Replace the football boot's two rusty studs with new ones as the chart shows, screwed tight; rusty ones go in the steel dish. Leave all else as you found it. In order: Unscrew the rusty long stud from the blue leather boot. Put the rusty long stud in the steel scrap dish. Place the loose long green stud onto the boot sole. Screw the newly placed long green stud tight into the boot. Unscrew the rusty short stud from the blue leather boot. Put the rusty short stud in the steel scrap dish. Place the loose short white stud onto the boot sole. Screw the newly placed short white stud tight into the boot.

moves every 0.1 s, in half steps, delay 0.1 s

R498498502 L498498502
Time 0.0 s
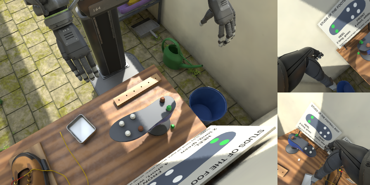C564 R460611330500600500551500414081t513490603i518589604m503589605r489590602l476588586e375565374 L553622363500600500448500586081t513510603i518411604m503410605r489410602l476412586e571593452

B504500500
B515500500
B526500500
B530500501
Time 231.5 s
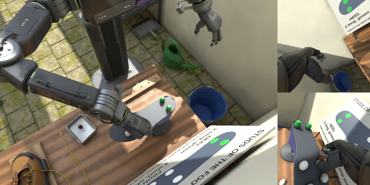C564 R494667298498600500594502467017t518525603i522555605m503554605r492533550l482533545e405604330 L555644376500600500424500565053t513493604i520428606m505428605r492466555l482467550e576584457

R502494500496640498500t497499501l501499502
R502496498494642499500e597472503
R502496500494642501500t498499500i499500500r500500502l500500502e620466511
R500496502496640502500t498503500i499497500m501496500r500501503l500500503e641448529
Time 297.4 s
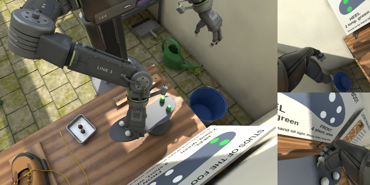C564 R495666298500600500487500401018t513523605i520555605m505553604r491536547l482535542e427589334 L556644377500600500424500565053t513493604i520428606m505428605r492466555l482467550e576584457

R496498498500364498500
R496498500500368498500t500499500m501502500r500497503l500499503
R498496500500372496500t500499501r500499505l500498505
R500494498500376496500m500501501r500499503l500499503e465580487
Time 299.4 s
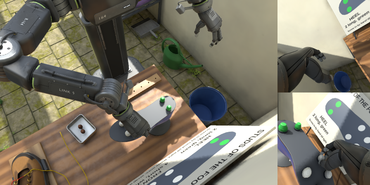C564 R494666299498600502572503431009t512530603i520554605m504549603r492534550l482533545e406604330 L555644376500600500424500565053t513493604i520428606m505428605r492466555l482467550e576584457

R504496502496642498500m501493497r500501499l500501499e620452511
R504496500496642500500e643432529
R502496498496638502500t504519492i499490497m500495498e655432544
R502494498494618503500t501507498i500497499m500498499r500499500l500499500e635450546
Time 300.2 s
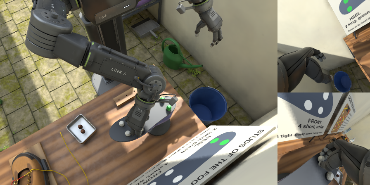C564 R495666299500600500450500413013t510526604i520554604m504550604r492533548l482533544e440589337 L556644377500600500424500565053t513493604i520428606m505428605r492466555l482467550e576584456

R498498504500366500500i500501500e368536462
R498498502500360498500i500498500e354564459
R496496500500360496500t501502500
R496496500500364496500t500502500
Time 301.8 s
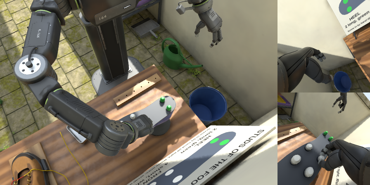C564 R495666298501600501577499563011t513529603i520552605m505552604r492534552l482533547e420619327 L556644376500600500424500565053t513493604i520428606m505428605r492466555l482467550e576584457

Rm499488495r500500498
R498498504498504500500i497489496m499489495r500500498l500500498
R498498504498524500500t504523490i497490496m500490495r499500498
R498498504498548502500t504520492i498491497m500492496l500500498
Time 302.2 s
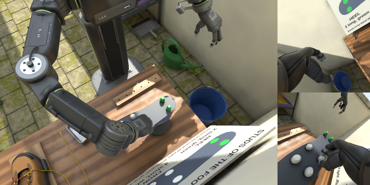C564 R495666298501600501577499564010t512528604i521552605m505551604r492534550l483534545e421619327 L555644376500600500424500565053t513493604i520428606m505428605r492466555l482467550e576584457

R498498502498584502500t504519492i499492496r500501498l500501499e430476502
R498500502498614502500t504518493i499492497r500501499
R498498502498628500500m500493497
R500498504500630496500t503522490i497488496m501491496r500501499l500501499
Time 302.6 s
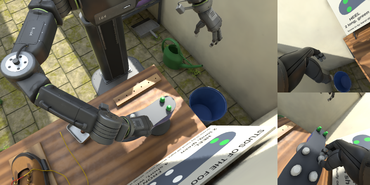C564 R494666298498600500596502526010t512529603i521553605m504550604r492535548l482534543e410615328 L555644376500600500424500565053t513493604i520428606m505428605r492466555l482467550e576584457

R500498504499626494500t503524489i497486495
R500498504500622496500t503526488i497485495m500489495
R502498504500624496500e526460504
R502498502498632498500t504525489
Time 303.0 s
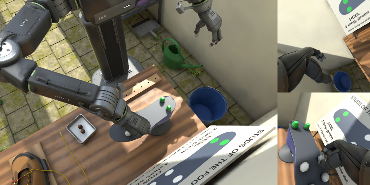C564 R494666299499600501588502453010t512529603i520553605m505550604r492536547l482535542e404605330 L555644377500600500424500565053t513493604i520428606m505428605r492466555l482467550e576584457

R502498500496638498500e580476499
R502498500496640498500t504522491i498488496m500491496r499501500e601472503
R502498500496642500500t504520492i498490497m500493497e628454516
R500498500498642502500t503518493i498492497m500494497e648440535
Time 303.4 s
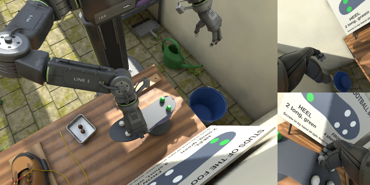C564 R494666299500600501529501404010t512529604i521552605m504549604r492536547l482535542e415600330 L555644377500600500424500565053t513493604i520428606m505428605r492466555l482467550e576584456

R500498500498630502500t502509497i499496499m500497499e647442547
R500498498496606502500t501500500i500501500m500499500r501499500e620464543
R498498498496550502500t501500500m500501500e567474530
R498498498498472502500t501500500i500502500m500502500
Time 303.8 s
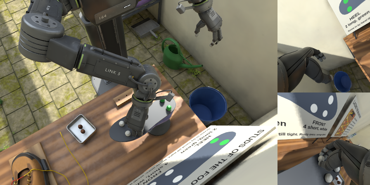C564 R495666299501600500455501411012t511527604i521552605m504550604r491536547l482535542e437591336 L556644377500600500424500565053t513493604i520428606m505428605r492466555l482467550e576584456

R496498500500408502500t502500500i500503500m500502500
R496500502502374500500t502499500i500503500m500503500e383516469
R496500504502362500500t502500499m500502500e355558457
R496498502500358500500m500501500
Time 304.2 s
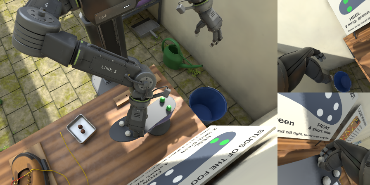C564 R495666299500600500487500401017t512524604i521555605m504552604r492535547l482535542e431588335 L556644377500600500424500565053t513493604i520428606m505428605r492466555l482467550e576584457

R494496499498360498500
R494496501500364498500t500499500r500499501l500499501
R496496502500370498500
R500496500500374496500m501501500r500499503l500499502e457570488
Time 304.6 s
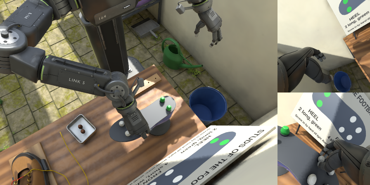C564 R495666299499600501564502423018t512524603i521556605m504554604r492535547l482535542e410597331 L555644376500600500424500565053t513493604i520428606m505428605r492466555l482467550e576584457

R502496496500374496500r499500503l500500502e476598484
R500498496500370496500l500500502
R498498498502364496500t500500501i499498500m501499501r500500506l501499506
R498498502503360494500t500503501i499496500m500497501
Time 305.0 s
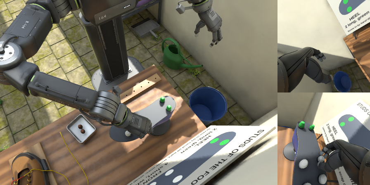C564 R495666299497600500597503477019t512524604i521556605m505554604r492534550l482534544e405610329 L555644376500600500424500565053t513493604i520428606m505428605r492466555l482467550e576584457

R501498506503370494500i499500500e600542493
R501498506503428494500t500501500i500499500m500499500
R499498506502498498500t501506498i499496499m500497498r500500499l500500499
R496498504500566500500t502516494i499491497m500493496r500500497l500500498e446480503
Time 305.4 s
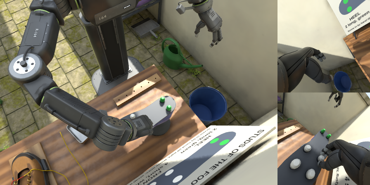C564 R495666298500600500584500555016t512526605i520555605m505552606r492534555l482533550e417619327 L556644376500600500424500565053t513493604i520428606m505428605r492466555l482467550e576584457

R496498502498608500500t502519493i499490497m499492496
R496496502500626500500t503520492i499490497m499491496l500500498
R498496504500630498500t505522491i498488496m499488495r499500498l500500498e453428514
R500496504500628496500t505522490i497487495m500488494r499500498
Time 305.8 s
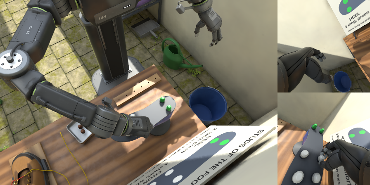C564 R494667298498600500600502508011t511529603i520553605m505551604r492534553l482533548e407614328 L555644377500600500424500565053t513493604i520428606m505428605r492466555l482467550e576584457

R501496506500624496500t505524489i497485494m500487494r500500498l501500498e501450508
R501496506498626496500m500487494r500500498
R502496504498632496500t505525489i498485495r500500498l500501498
R502496502496638496500e576480497
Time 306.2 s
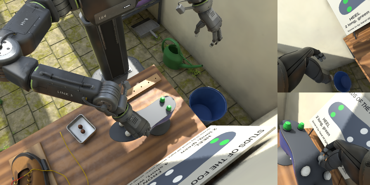C564 R494667298498600501584502445010t511529603i520553605m504550604r492534551l482533546e405604330 L556644376500600500424500565053t513493604i520428606m505428605r492466555l482467550e576584457

R502496502496640498500t507523490i497486495m500488494r500501498l500500498e603470503
R502498502496640500500t507521492i497489496m500490495l500501498e632444518
R502498502498642502500t507517494i498491497m500493497e652428538
R500496500498630502500t503509498i499495499m500496499l500501500e649436549
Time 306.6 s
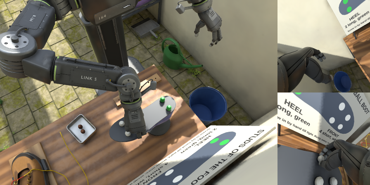C564 R494667299501600501509501400010t510528604i520551605m505549604r492535548l482534544e420599330 L555644377500600500424500565053t513493604i520428606m505428605r492466555l482467550e576584457

R500496500496608502500t500501500i501500500m500499500r500499501l500500501e621462545
R500496500496550500500t500500499i500501500m500500499e565474530
R498496498498472500500t500500499i500502500m500501499
R498498498500408500500t501499499i500503500m500502499l500499500
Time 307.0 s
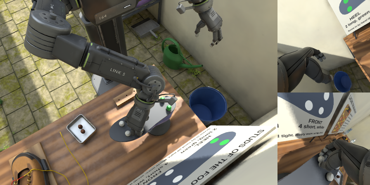C564 R495666299500600500448500414013t508526604i521552605m505551605r492534549l482535544e440590337 L556644377500600500424500565053t513493604i520428606m505428605r492466555l482467550e576584457

R496498502500374500500t501499500i500503500m500502500e385516468
R498498504500362500500t502500500m500502500e357556457
R496496502500360498500
R496496498500362498500m500501500
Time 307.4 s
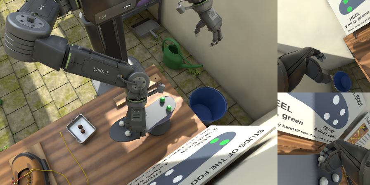C564 R495666299499600501497501400017t509524604i521555605m505553604r492534549l481534544e424591333 L556644377500600499424500565053t513493604i520428606m505428605r492466555l482467550e576584457

R496498500500364496500
R498498502500368496500t501499500m500501500r500500502l501500503
R500496500499374494500t502499500m500502500r500501504e453568490
R500496498500376496500e478596484
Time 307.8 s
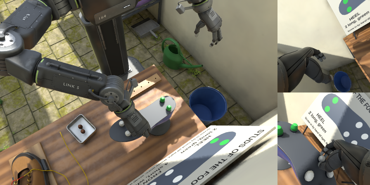C564 R495667299498600501577503437018t510524604i520555605m505554604r492534549l482534544e407599331 L555644376500600500424500565053t513493604i520428606m505428605r492466555l482467550e576584457

R498496496500372496500r500500503
R498498498502364496500t501501501i499498500m501499501r500499504l500499504
R498498502503360494500t501503501i499496500m501497501r500499503
R501498506503368494500i499500500m500496501e606542492
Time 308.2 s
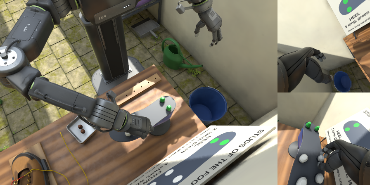C564 R494666298497600499600503496020t512523604i520555605m505556604r492534553l482534547e407614328 L555644376500600500424500565053t513493604i520428606m505428605r492466555l482467550e576584457

R501498506503406494500t501501500i500499500m500500499
R501498506502450496500t501507498i500496499m500497499r500500499l500500499
Rt502518493i499489497m500491496r500500498l500500498
Rt503528488i498485495m499487495r500500497l501500498
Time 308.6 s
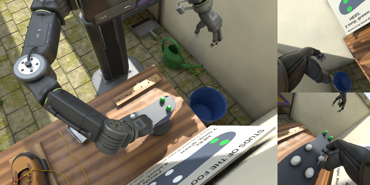C564 R495666298501600501578499562016t513526604i520554605m505553605r492534555l482533550e420619327 L556644376500600500424500565053t513493604i520428606m505428605r492466555l482467550e576584457

Rt503527488i498486495m499487494l501500498
Rr500500498l501500498
R498498502500512502500r500500498
R498498502500534502500r500500498l500500498
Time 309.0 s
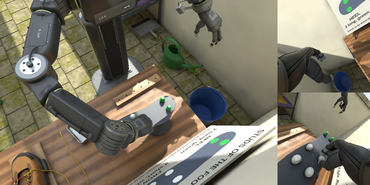C564 R495666298501600501577499564010t513528604i520551605m505551604r492533553l483533548e420619327 L555644376500600500424500565053t513493604i520428606m505428605r492466555l482467550e576584457

R498498502498566502500t503524489i498488496m500490495r500500498l500500498e442480501
R498498502498600500500t503522491i498490496m500491496r500500498
R498498502498622500500t502520492i498491497m500492497r500500498l500500498
R498498502500630498500t502517493i498491497m500493497r500501498l500501498e439436514
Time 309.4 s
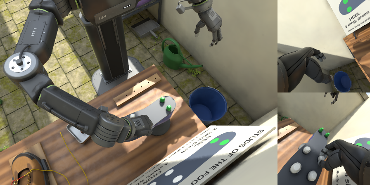C564 R495666298498600500594502535010t513528604i521551605m505551604r492533550l482533545e412616327 L555644377500600500424500565053t513493604i520428606m505428605r492466555l482467550e576584457

R498498502500628496500t502515494i498492497
R498500502500624496500t501515495m500494498e493440511
R498500502500622496500r499501499l500501499
R500498502500628496500t502519493i498490497m500492497
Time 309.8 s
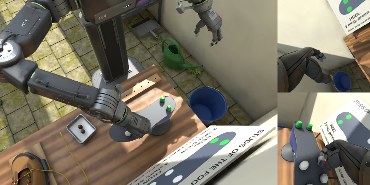C564 R495666299498600500592502461011t513528604i520552605m505551604r492534548l482534544e404605330 L556644377500600500424500565053t513493604i520428606m505428605r492466555l482467550e576584457

R500498500498634496500t503521491m499491496
R500498500498640498500r500501499l500501500e590476500
R500498500498642500500e617462509
R498500500498642502500t503520492r500501499e641444525
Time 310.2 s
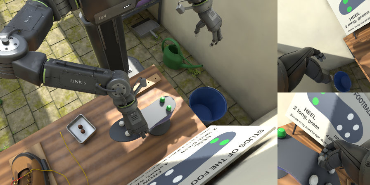C564 R495666299500600501539501408011t512528604i520551605m505551604r491535547l482535543e413601330 L555644377500600500424500565053t513493604i520428606m505428605r492466555l482467550e576584457

R498498500498638502500t502515495i499493498m500494498e652438542
R498498500496620502500t501506499i500498500m500498500e635456544
R498496500498586502500t501500500i500501500m500501500r500499500e600474537
R496498500498512502500t501499500i500502500m500502500
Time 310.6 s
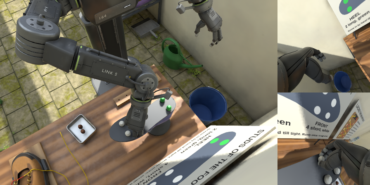C564 R495666299501600500461501408012t512527604i520551605m505551604r492536547l482535543e435591335 L556644377500600500424500565053t513493604i520428606m505428605r492466555l482467550e576584456

R496498500500438502500i500503500m500502500e466474503
R496500502500388502500t501499499i500503500m500502500e406498478
R496500504502366500500m500501500e368536462
R496498502502360500500e353570457
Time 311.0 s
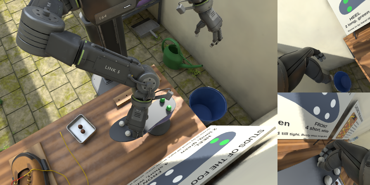C564 R495666298500600500477500403017t513524605i520554605m504553604r492535547l482535543e433588336 L556644377500600500424500565053t513493604i520428606m505428605r492466555l482467550e576584457

R496498500500360498500i500501500r500500501l500499501
R496496498498362498500t500499500m500501500r500500503l500498502
R496498500500366498500t500499501r500499503
R498496500500372496500m501501501r500499503l501498502
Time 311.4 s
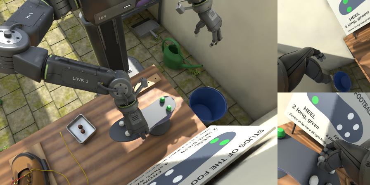C564 R495667299499600501556502417018t513524604i520555605m504554604r492535548l482534544e411597331 L555644376500600500424500565053t513493604i520428606m505428605r492466555l482467550e576584457

R500496498500376496500m501501501r500499504l501499502e467580487
R500496496500374496500l501499502
R498498498502368496500m500501500r500501503
R498498500504362496500t500505500i500496500m500496500r500500503l500500504
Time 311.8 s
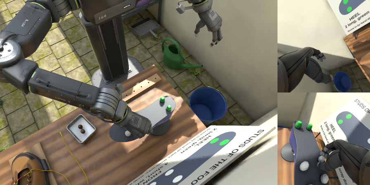C564 R495666299497600499597503477020t513523605i520555605m505555605r492533553l482532546e405608329 L556644377500600500424500565053t513493604i520428606m505428605r492466555l482467550e576584457

R500498504506360495500t501508498i499496499m500497499r500500502l500501503
R501496506505396493500t501517494i498491497m500492497r500500499l500501500e588532496
R501498508504462496500t503524489i498486495m499489494
R499496506500536498500t503524489m499489495r500500497
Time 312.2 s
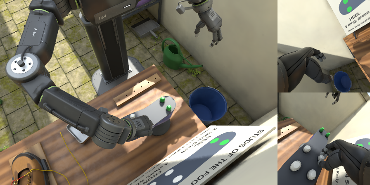C564 R495667298499600500586501551013t513528604i520554605m505553605r492534555l482533549e417619327 L556644376500600500424500565053t513493604i520428606m505428605r492466555l482467550e576584457

R496496504498590500500t503525489i498487496m499489495l501500498e430472504
R496496504498620500500r500500498
R498496504500630498500m500488495r500500498l501500498
R500496504500630496500t506523489i498486495r500500498l500500498e467422515
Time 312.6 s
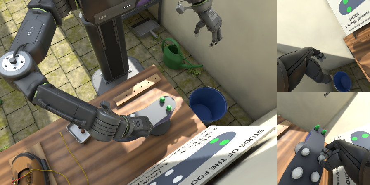C564 R494667298498600500596502527010t511530603i520554605m504551604r492534552l482533547e408615328 L555644376500600500424500565053t513493604i520428606m505428605r492466555l482467550e576584457

R501498506500626496500e495436511
R500496504500624496500r500500498l500500498e512462505
R502496504498628496500t506521491i497488496m501492496r500501498
R504496502496634496500t507519492l500501499
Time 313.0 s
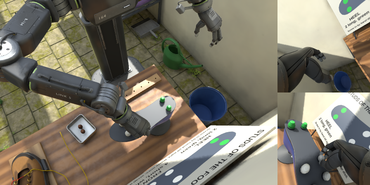C564 R494667299498600501584502445009t510530603i521553605m504550604r492534550l482533545e405604330 L555644376500600500424500565053t513493604i520428606m505428605r492466555l482467550e576584457

R504496502496638498500t507518492i497489496m501493496l500501499e592474500
R504496502498640498500t507517493i498491497r499501499e622452511
R502498502498642500500t507517493i498492497m500493496l500501499e643432529
R502496500496638502500t505513496i498494498m500495498e655430544
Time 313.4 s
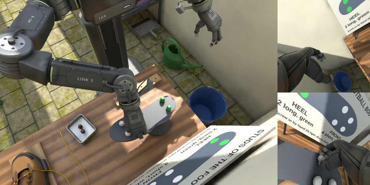C564 R494667299500600501529501404010t511529603i520552605m505551604r492534548l482534543e417600330 L555644377500600500424500565053t513493604i520428606m505428605r492466555l482467550e576584457

R500496500496618502500t502505499i499498500m500498500r501500500e635450546
R500494500496584502500t499500500i500501500m500501500l500499501e600470539
R498496498498510500500t501500500i501502500m500501500
R498496498500438500500t501499500i501502500m500502500e466474501
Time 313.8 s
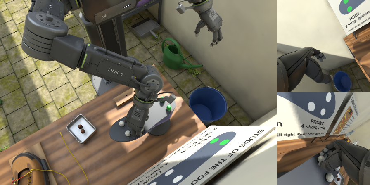C564 R495667299500600500451500413013t509527604i520553605m505552605r492535548l482535543e439590336 L556644377500600500424500565053t513493604i520428606m505428605r492466555l482467550e576584456

R496498500500388500500t502499500i500503500m500502500e406496478
R496500504500366500500i500501500e370536462
R496500504500360500500t502501499e354566459
R496498500500360498500t501501499
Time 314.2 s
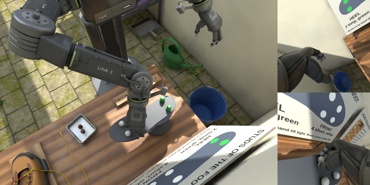C564 R495666299500600500487500401018t510524604i520555605m505554604r492535548l482534544e428589334 L556644377500600500424500565053t513493604i520428606m505428605r492466555l482467550e576584457

R496496500500362498500
R496496500500366498500
R498496500500372496500t499500500
R502496498499378494500t500499500r499499501e465580487
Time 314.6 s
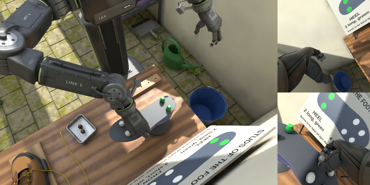C564 R495667299498600501564502423017t511525603i520555605m505554604r492535548l482534544e409598331 L555644376500600500424500565053t513493604i520428606m505428605r492466555l482467550e576584457

R500496498499378494500e488600483
R498498498502370496500r500500502l500500501
R498498500502364496500t502502501i500496500m500496500r500500507l501499506
R500498504503360494500i499500500m500496500
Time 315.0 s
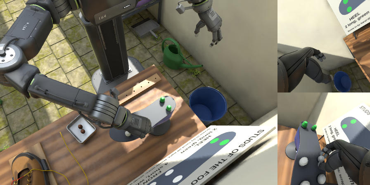C564 R494666298497600500600503494018t511524603i520555605m505555604r492534549l482534544e405612328 L555644376500600500424500565053t513493604i520428606m505428605r492466555l482467550e576584457

R501498506503380494500t501502501i499501500m500497501e600530495 Le500500498
R501498508504424496500t501500500i499498500m500501500
R499496506t501509497i499493498m500496498r500500499
Rt502520492i499488496m499491495r500500497l500500498
